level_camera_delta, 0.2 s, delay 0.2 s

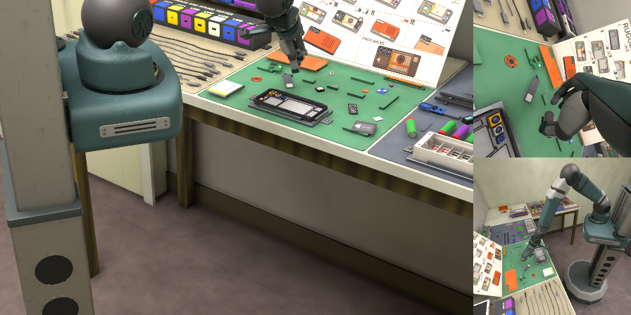R 150 711 1590, 30 95 -9, 22 2 97, 8, tips 17 29 106, 19 61 107, 6 44 74. Base. Camera 767, 0 51 86, 100 0 0

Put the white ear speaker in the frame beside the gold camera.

R550500550501481477496t500503499i500497499m500500500 B500500500
